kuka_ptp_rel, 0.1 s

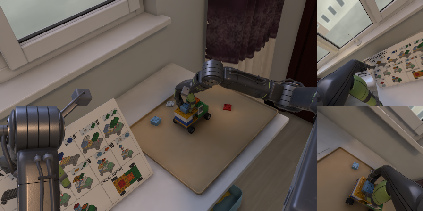R joints 31 42 -23 112 29 -92 45, 508 -289 106, 1 3 -100, 96 -27 0, 25, tips 14 25 124, 24 65 125, 6 66 125, -10 43 56, -22 42 50. L joints 95 48 -59 97 70 -98 42, 530 251 366, 0 0 -100, -100 0 0, 96, tips 15 12 123, 21 -106 124, 4 -106 125, -13 -107 122, -28 -104 102. Torso joints 371. Base. Camera 116 385 835, 45 -59 -67, -84 -53 -9

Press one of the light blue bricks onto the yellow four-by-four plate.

R: PTP_REL {A1 -0.01, A2 0.55, A3 0.96, A4 0.82, A5 1.07, A6 0.02, A7 -0.29}
R: GRIP(10.5)
L: PTP_REL {A1 0.01, A2 0.07, A3 0.03, A4 0.13, A5 0.04, A6 -0.03, A7 0.05}
